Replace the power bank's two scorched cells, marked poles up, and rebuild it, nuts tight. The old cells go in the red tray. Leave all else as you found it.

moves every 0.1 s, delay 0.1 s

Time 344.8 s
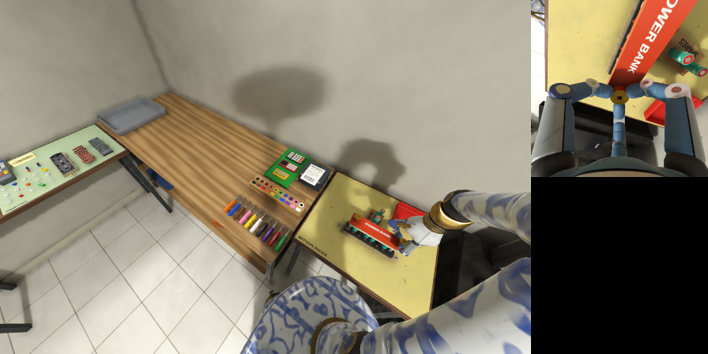C552 R615656301500600500558500582020t500481632i516509632m485508632e573540254

R498500500499443500500
R499499500499442500500
R499500500499442500500
R499500500499442500500
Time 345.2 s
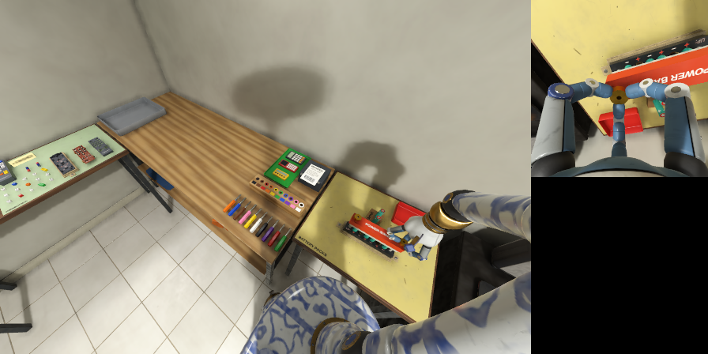C552 R615656301500600500478500597020t500481632i516509632m485508632e576541252

R499500500500442500500
R499500500500443500500
R499500500500443500500
R500500500499442500500
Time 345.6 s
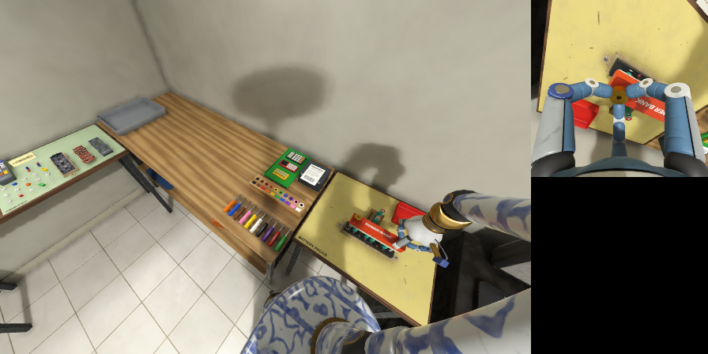C552 R614656301500600500413500549020t500481632i516509631m485508632e579541249

R500500500499442500500
R500500500500442500500
R500500500500442500500
R500500500500447500500
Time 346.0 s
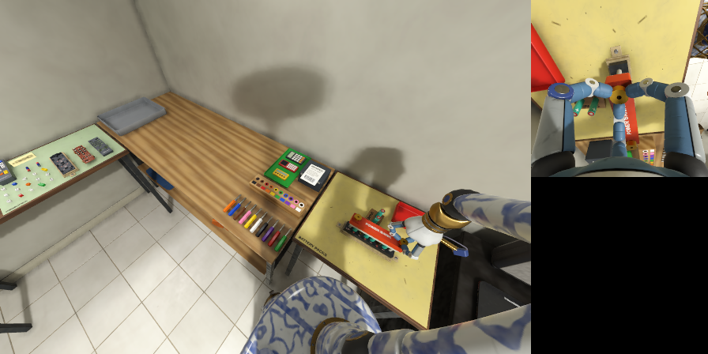C552 R614656301500600500405500468020t500481632i516508632m485508632e583542246

R500500500500466500500
R500500500500486500500
Rt500505498i494495496m507498496
Rt500504498i495496497m505499497
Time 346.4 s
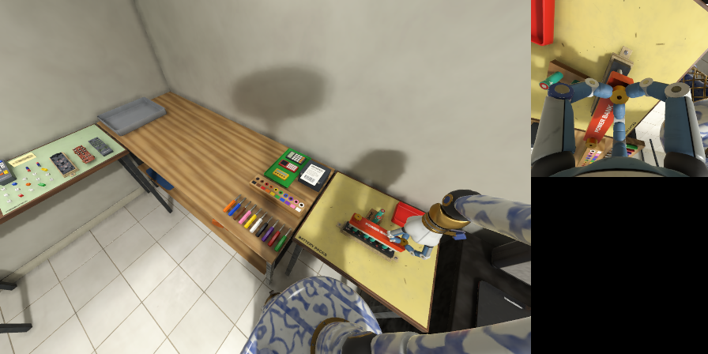C552 R614656301500600500434500425020t500481632i517508632m485508631e585543244

Rt500503499i496497498m504499498
R500500500500499500500t500501499i498499499m501499499
Rt500499500i499500500m499500500
R500500500500506500500t500499500i501500500m499500500
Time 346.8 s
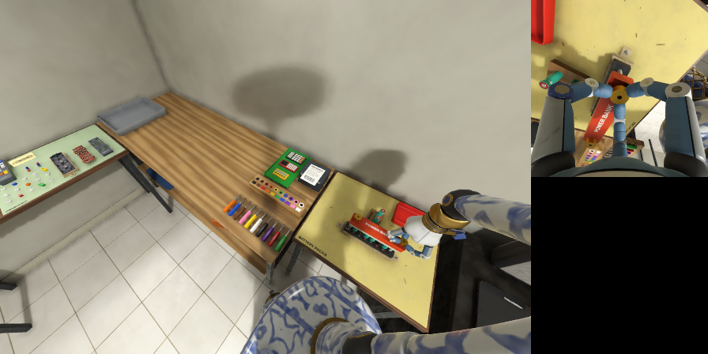C552 R614656301500600500434500425021t500481632i517509632m485508632e585543244

R500500500500518500500t500498500i501500500m499501500
R500500500500535500500t500497500i502501500m498501500
R500500500501549500500m498501500
R500499500501556500500
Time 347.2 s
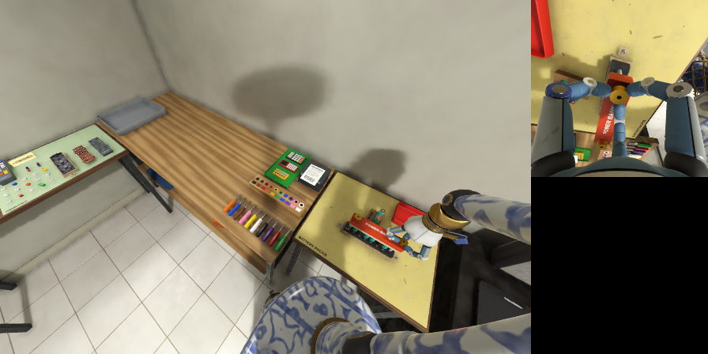C552 R614656301500600500417500444025t500478632i519509632m484509632e584542245

R500499500500557500500m498501500
R500499500500558500500i501501500m498501500
R500500500500558500500m498501500
R500500500500558500500
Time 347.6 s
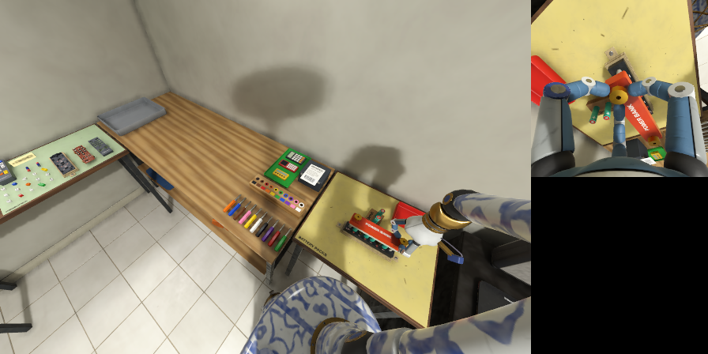C552 R614655301500600500401500512028t500477632i520510632m482510632e580541248

R500500500500557500500i500501500
R500499500500557500500
R500499500501558500500
R500500500501558500500
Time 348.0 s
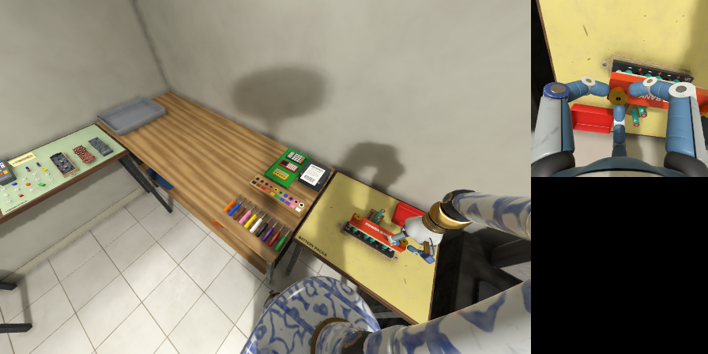C552 R614655301500600500451500587030t500476632i520511632m480511632e576541251

R500500500500558500500
R500500500500557500500
R500500500500558500500
R500500499501558500500
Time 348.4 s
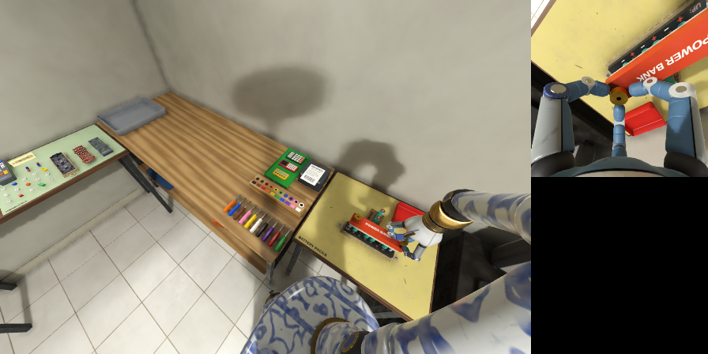C552 R614655301500600500532500595030t500476632i520512632m480511632e574540254

R500500499501557500500
R500499500500558500500
R500499500500558500500
R500500500500558500500
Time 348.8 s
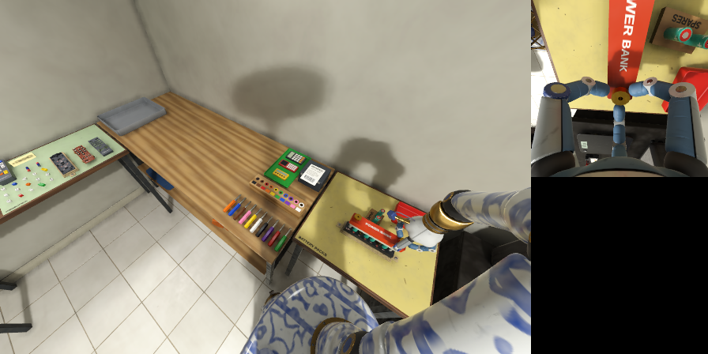C552 R614655301500600500592500539030t500476632i520512632m480511632e571540256

R500500500501557500500
R500500500501557500500
R500500500500558500500
R500500500500558500500
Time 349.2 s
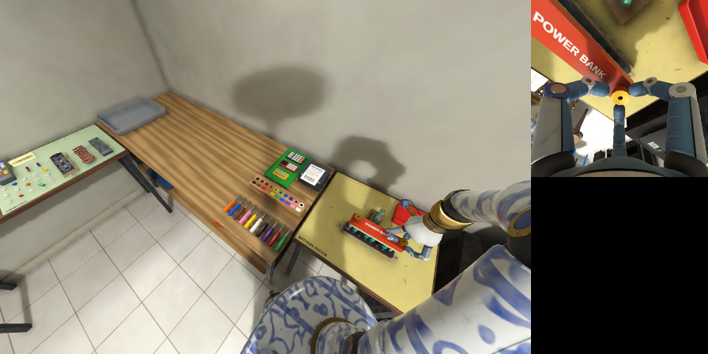C552 R614655301500600500591500458030t500476632i520512632m480511632e568540259

R500499500500557500500e496500504
R500499499500557500500
R501500500500553500500
R500500500500535500500
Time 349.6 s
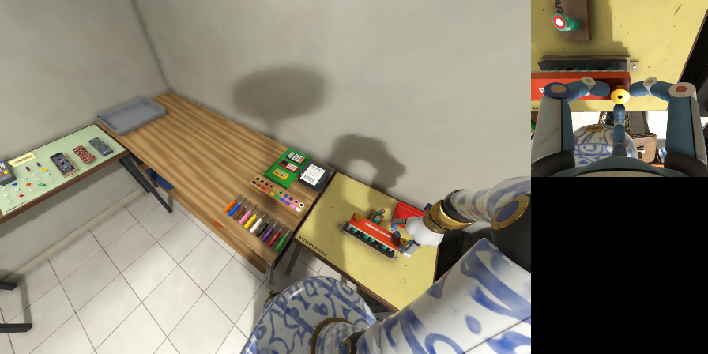C552 R614655301500600500539500408030t500476632i520512632m480511632e566541261

R500500500500514499500
hold
hold
R500499500500498500500t500503500i498499500m502499500
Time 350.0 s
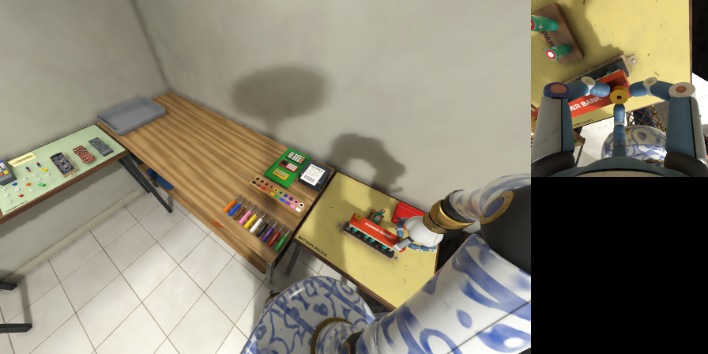C552 R615656301500600500498500400030t500476632i520512632m480511632e565541262

R500499500500496500500t500505500i496498500m504498500
R500500500500496500500
R500500500500496500500t500501500i496498500m504498500
R500500500500494500500t500498500i501500500m501499500
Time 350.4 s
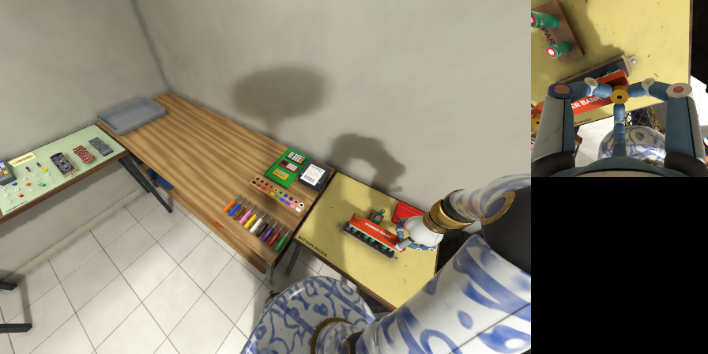C552 R615655301500600500502500400024t500480632i517510633m483510632e565541262

R500500500500488500500t500501499i497498498m503499498
R500500500500471500500t500504498i493496496m506497496
R500500500500453500500t500507497i491494494m508496495
R500500500500445500500t500505497i493495495m507497496
